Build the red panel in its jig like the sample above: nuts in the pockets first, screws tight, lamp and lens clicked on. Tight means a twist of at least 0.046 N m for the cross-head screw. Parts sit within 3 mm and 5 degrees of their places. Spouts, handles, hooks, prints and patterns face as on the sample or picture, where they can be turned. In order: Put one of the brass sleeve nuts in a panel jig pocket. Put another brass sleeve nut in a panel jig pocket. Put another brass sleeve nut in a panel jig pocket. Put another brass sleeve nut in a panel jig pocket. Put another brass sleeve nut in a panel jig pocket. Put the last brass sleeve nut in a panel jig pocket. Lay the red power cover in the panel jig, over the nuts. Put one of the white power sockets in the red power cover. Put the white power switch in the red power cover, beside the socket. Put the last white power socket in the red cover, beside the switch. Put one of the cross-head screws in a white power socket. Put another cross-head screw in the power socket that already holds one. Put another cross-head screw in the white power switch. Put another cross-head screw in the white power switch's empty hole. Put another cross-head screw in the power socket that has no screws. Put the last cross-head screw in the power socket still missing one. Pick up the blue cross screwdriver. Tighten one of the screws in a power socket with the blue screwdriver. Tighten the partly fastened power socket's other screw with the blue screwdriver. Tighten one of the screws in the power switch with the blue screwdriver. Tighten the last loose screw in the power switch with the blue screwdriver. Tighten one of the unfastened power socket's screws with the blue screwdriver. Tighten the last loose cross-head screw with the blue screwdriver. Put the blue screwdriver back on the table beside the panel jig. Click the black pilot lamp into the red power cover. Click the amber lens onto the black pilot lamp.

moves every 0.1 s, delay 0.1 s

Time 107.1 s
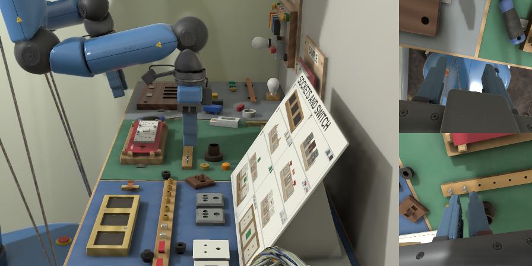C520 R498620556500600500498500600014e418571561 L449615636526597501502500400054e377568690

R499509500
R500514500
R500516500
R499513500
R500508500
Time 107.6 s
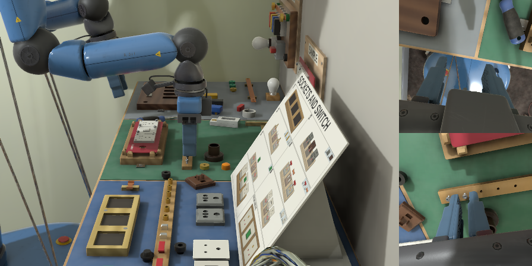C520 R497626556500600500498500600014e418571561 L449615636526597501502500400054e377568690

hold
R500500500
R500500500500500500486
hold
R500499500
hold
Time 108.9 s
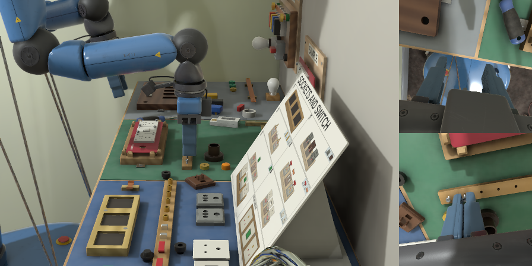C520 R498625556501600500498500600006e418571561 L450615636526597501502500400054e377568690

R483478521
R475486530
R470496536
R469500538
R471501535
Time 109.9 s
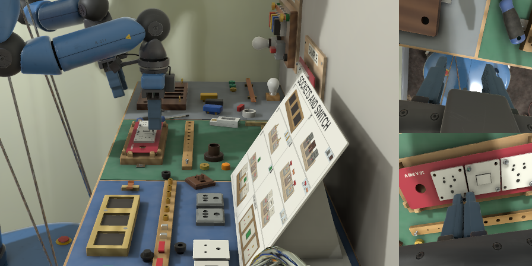C520 R477620580500600500498500600006e400573562 L449615636526597501502500400054e377568690

hold
R500502500
R500505500
R500506500
R500506500
R500505500
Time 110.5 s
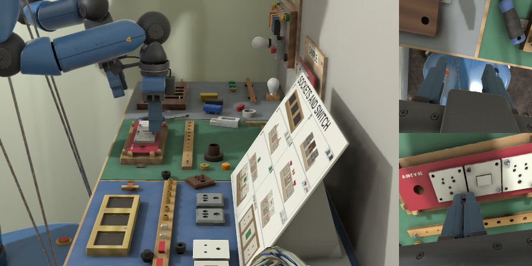C520 R477622580500600500498500600006e400573562 L449615636526597501502500400054e377568690

R500504500
hold
hold
hold
R500500500500500500510
R500500500500500500508
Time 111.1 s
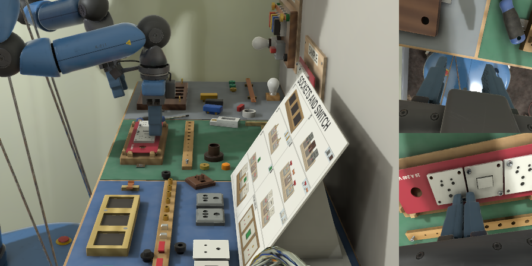C520 R477623580500600500498500600006e399573562 L449615636526597501502500400054e377568690

hold
hold
hold
hold
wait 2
R500490500
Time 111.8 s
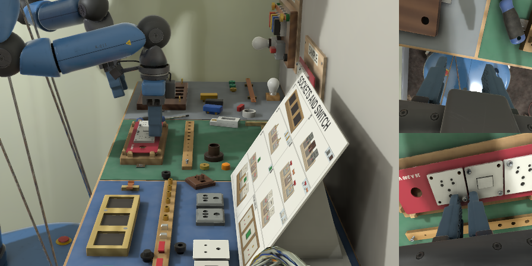C520 R477623580500600500498500600014e399573562 L449615636526597501502500400054e377568690

R501482497
R511486483
R522495467
R527499459
R528500457
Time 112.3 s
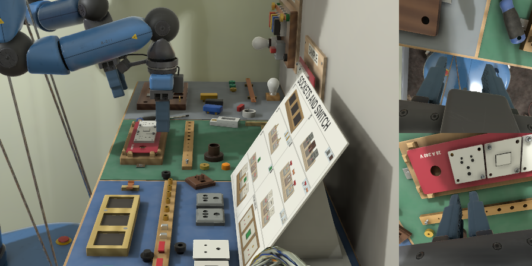C520 R484618570500600500498500600014e404573562 L449615636526597501502500400054e377568690

R528500457
R526500460
R519503471499500500500
R511506484
R504505494
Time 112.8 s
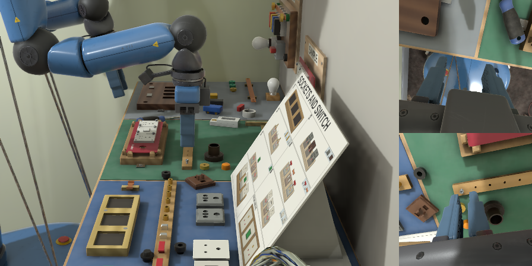C520 R497619551500600500498500600014e418571560 L450615636526597501502500400054e377568690

hold
R500500500
hold
R500500500
R500503500
R500508500
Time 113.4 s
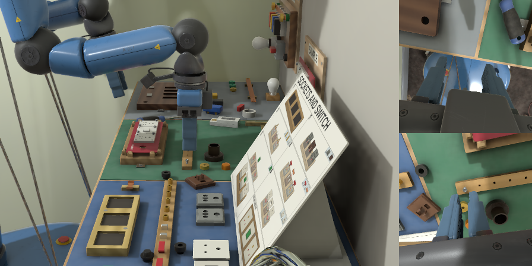C520 R498620550500600500498500600014e419571560 L449615636526597501502500400054e377568690

R499514500
R499517500
R499513500
R500507500
R500503500
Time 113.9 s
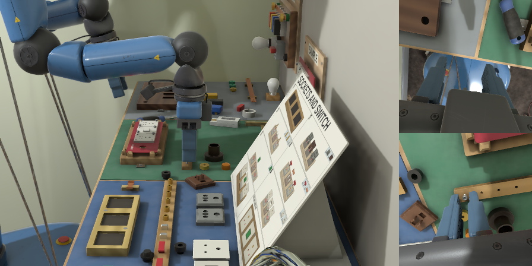C520 R498627550500600500498500600014e418571560 L449615636526597501502500400054e377568690

hold
hold
R500500500500500500486
hold
hold
hold
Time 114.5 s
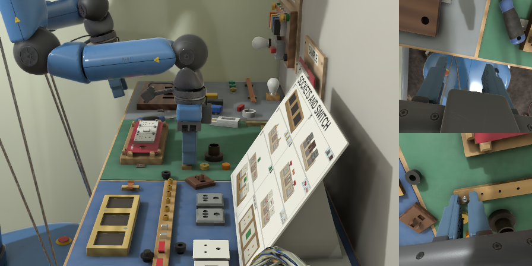C520 R498628550500600500498500600010e418571560 L449615636526597501502500400054e377568690

hold
hold
R500490500
R498480501
R491476507
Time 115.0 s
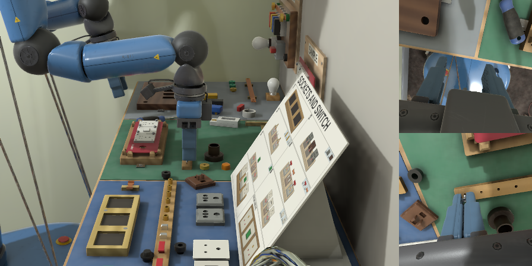C520 R498625550500600500498500600006e418571560 L449615636526597501502500400054e377568690

R482478514
R473487520
R466496524
R464500526
R464500526
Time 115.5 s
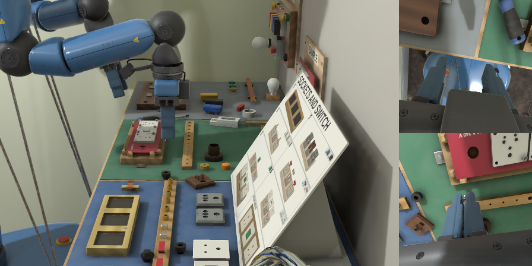C520 R484617559500600499498501600006e407573562 L449615636526597501502500400054e377568690

R466500525
R470501522
R480505515
R490508508
R497506503
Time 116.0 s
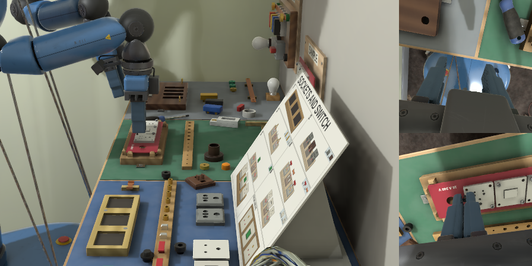C520 R468619570500600500498500600006e390572561 L449615636526597501502500400054e377568690

R499502500
hold
hold
R500503500
R500506501
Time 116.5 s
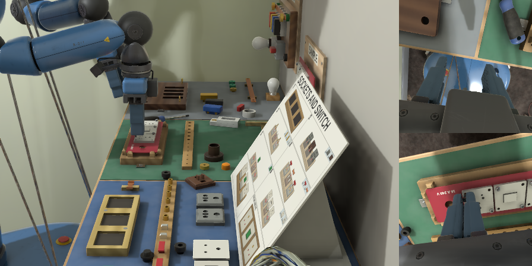C520 R468620570500600500498500600006e389572561 L449615636526597501502500400054e377568690

R500506501
R500505500
R500505500
R500504500
hold
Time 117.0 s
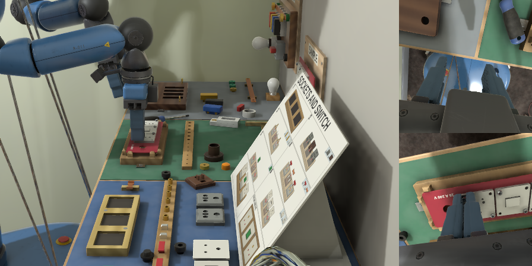C520 R468623570500600500498500600006e389572560 L449615636526597501502500400054e377568690

hold
hold
R500500500499500500510
R500500500499500500508
hold
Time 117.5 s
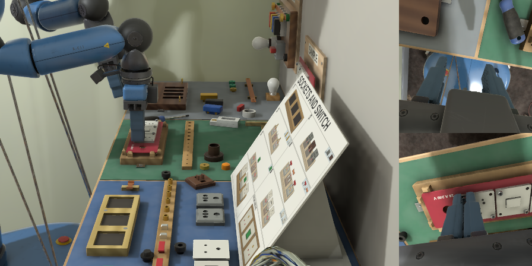C520 R468624570500600500498500600006e389572560 L449615636526597501502500400054e377568690

hold
hold
hold
hold
hold
R500490500 L493500500
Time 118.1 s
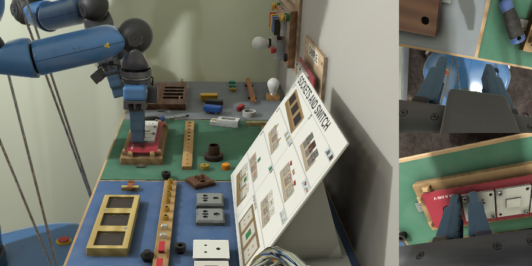C520 R468624570500600500498500600014e389572560 L449615636526597501502500400054e377568690

R500482503500499500527 L485500500
R503486518500494500500 L483500500
R507495534500488500500 L484499500
R509499543500485501500 L490500501
R509499545501484500500
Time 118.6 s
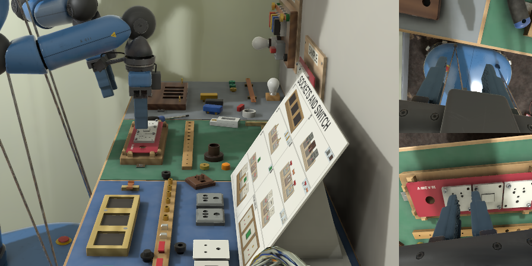C520 R470618581500600499486501599027e392573560 L442615635526596501502500400054e376566696

R509500546501484500500
R509500546501484500500
R509500546501484500500
R509500546500484500500
R509500544500485500500
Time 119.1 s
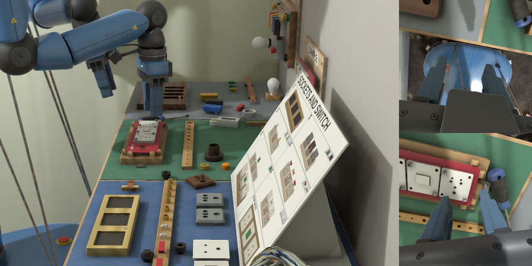C520 R474618606500600500456500590041e405573565 L442615635526597501502500400054e376566697

R508499540501486500500
R506499530501489500500
R503499518501494500500
R501500508501497500500
R500500502
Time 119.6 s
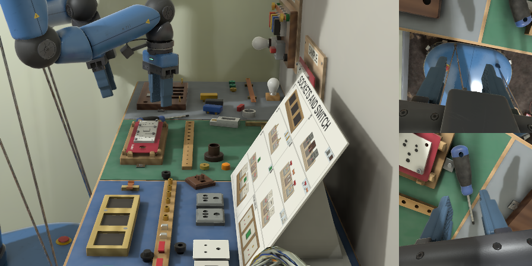C520 R477618623500600500439500580041e415571573 L442615636526597501502500400054e376566697

R500499500500500500500
hold
R500501500
R500507500
R500514500500501500500
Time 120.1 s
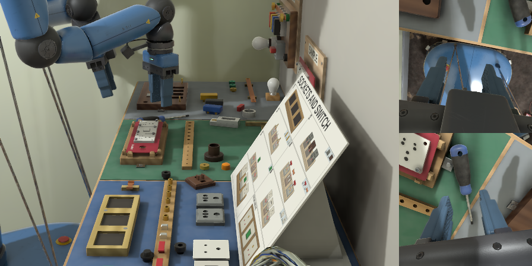C520 R477619623500600500439500579041e415571574 L442615636526597501502500400054e376566696

R500523500
R500527500500501500500
R499520500
R500509500
R500503500
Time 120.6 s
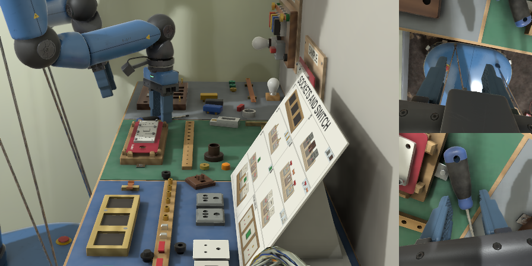C520 R477630623500600500440500580041e415571573 L442615636526597501502500400054e376566696

hold
hold
R500500500500500500467
hold
hold
R500499500
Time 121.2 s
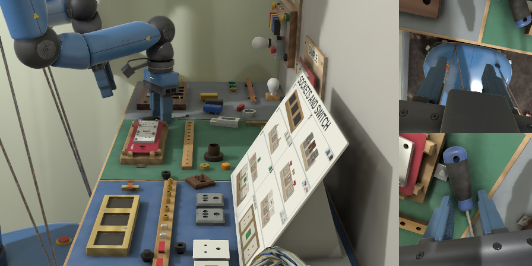C520 R477630623500600500440500580029e414571573 L442615636526597501502500400054e376566696

hold
hold
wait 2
R500498500 L500497500
R500492500e500492500 L500492500e500492500
R500484500e500483500 L500485500e500483500
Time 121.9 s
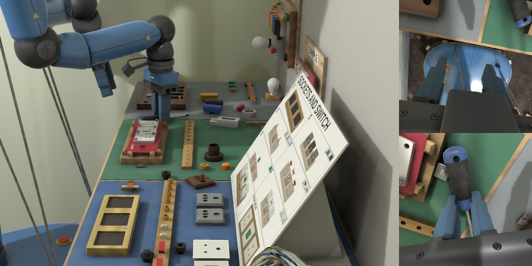C520 R477630623500600500440500580020e414571573 L442614636526597501502500400054e376566696

R500478500e500479500 L500478500e500479500
R499474500e500480500 L500474500e500480499
R499476500e500480500 L500476500e500480499
R500479500e500480500 L500479500e500480500
R500480500e500480500 L500480500e500480500
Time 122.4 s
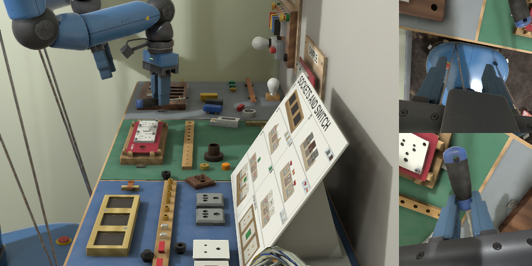C520 R477617623500600500440500580020e414561573 L442602636526597501502500400054e376556696

R500480500e500480500 L500481500e500480500
R500480500e500480500 L500481499e500480500
R500481500e500480500 L500482500e500480500
R500486500e500480500 L500486500e499480501
hold
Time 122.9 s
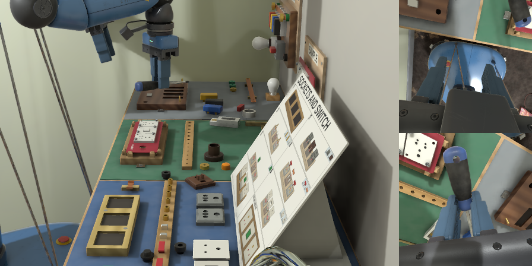C520 R477606623500600500440500580020e414550573 L442591636526597501502500400054e376545696

hold
hold
hold
hold
R500499500503509501500 L506498500496500501490
R499498501506517501500 L513498501491501503500
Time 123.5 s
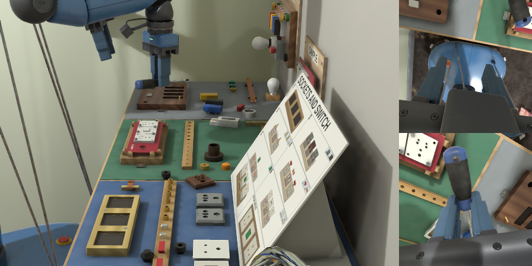C520 R477606623500600500440500580020e414547573 L442591636526597501502500400054e376542696

R499498500507521502500 L520497501487502504500
R500498500507522502500 L524496501484502505500
R501498501508523502500 L527496502482502505500
R500499501508525503500 L531495503480502506500
R500498501508526504500 L533494503479502507500
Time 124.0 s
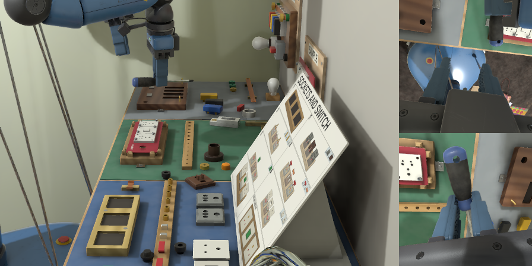C520 R477605624498599513476487596020e412548570 L453589636518595474500474403044e369543681

R500498501509527506500 L536493503477503507500
R500498501510530508500 L538492504476504508500
R500497501511532509500 L535491505478503507500
R501497501511533511500 L525492504484502505500
R500497501511532513500 L513495502491501503500
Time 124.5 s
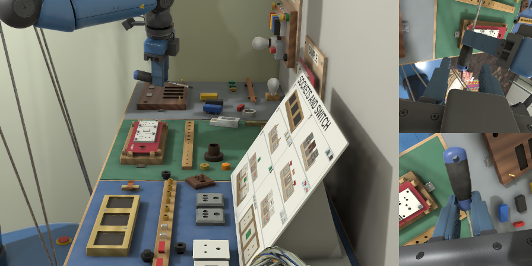C520 R477604624498595532533470590020e408548566 L473586639504576435501435424044e391548669

R499497501511531514500 L505498500496500501500
R499497501511531515500
R499496501511531516500
R500496501511530518500
R500497501511528519500
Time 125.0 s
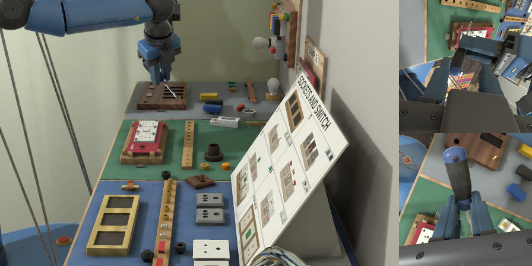C520 R476603625498585552585474546020e404549563 L476584640502570429502429430044e397549670

R500497500510525518500
R500497500508521515500
R500498500506514510500
R500499500503506505500
hold
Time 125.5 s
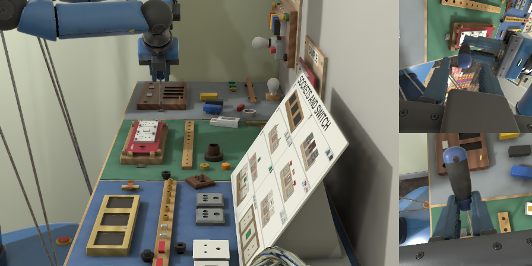C520 R477601625499575566600499503020e402549562 L477584640502570429502429430044e397549669

hold
hold
B500497500
B500488500
B499474500
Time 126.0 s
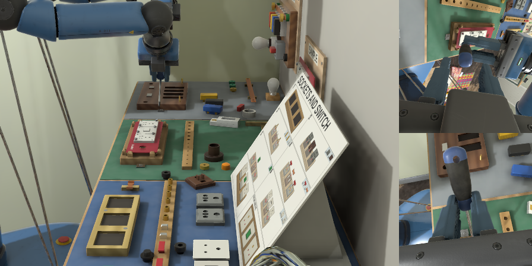C520 R477601625498574567600500502020e402549562 L477584639502570429502429430044e397549669

B498462500
R499499495 B498457500
B499458500
B499466500
B499479500
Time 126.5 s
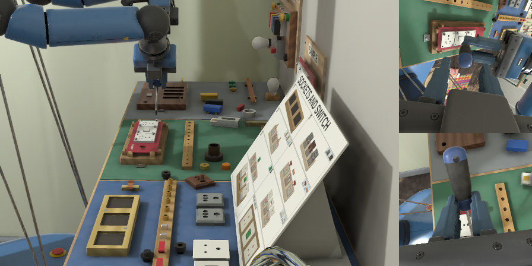C520 R476601604498574567600500502020e401549542 L476584619502571429502429429044e396549650

B500493500
hold
hold
hold
hold
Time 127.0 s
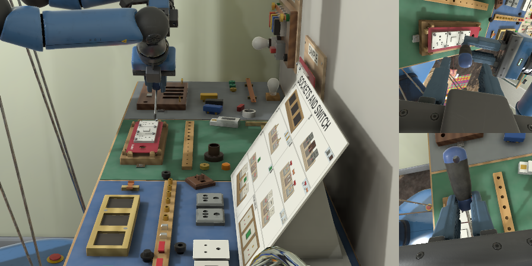C520 R476601600498575567600500502020e401549537 L476585615502570429502429430044e396549644

hold
hold
hold
hold
hold
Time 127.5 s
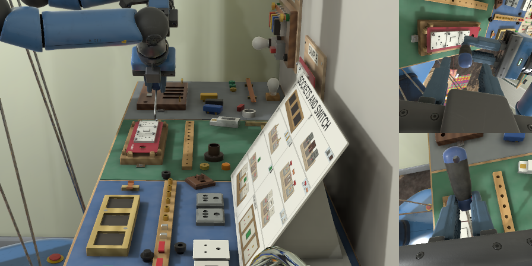C520 R476601599498574567600500502020e401549537 L476584614502570429502429430044e396549644

L500503496
L499508491
L499515484
L500521478
L499522478
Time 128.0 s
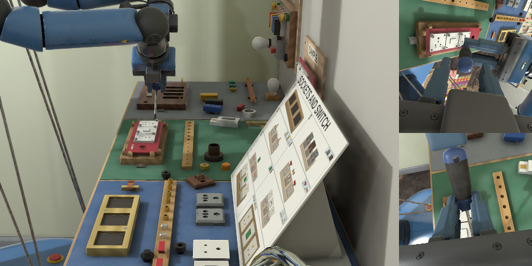C520 R476601600498574567600500502020e401549537 L476588610502570429502429430044e396549644

L499518482
L500512488500500500500
L500506493
hold
hold
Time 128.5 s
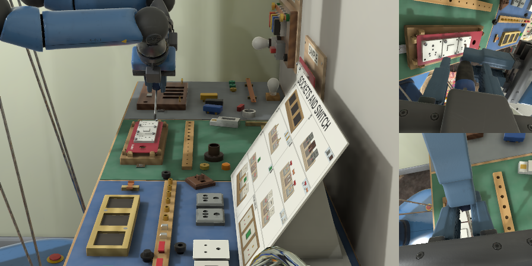C520 R476601600498574567600500502020e401549537 L476597602501570429502429430044e396549644

L500499501500500500460
L500500500500500500460
L500500500500500500460
L500500500500500500462
hold
hold
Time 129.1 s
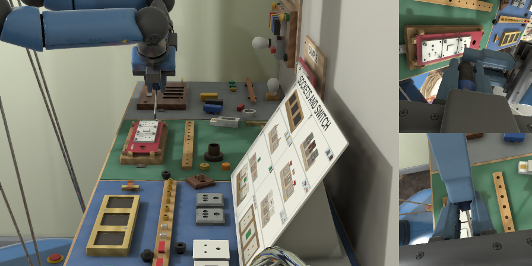C520 R476601600498574567600500502020e401549537 L476597602501570429502429430022e396549644

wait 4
R500500500500500500517
hold
hold
L500499500
hold
hold
R500496497
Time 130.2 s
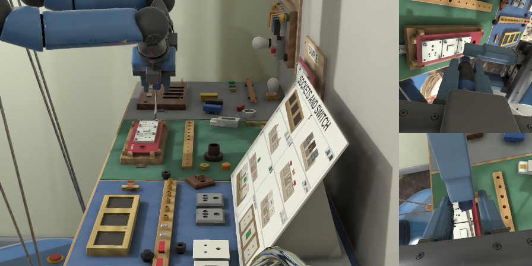C520 R476601600498574567600500502037e401549537 L476597602502571429502429430022e396549644

R500491492
R499484485
R499475477
R500473476
R500480482
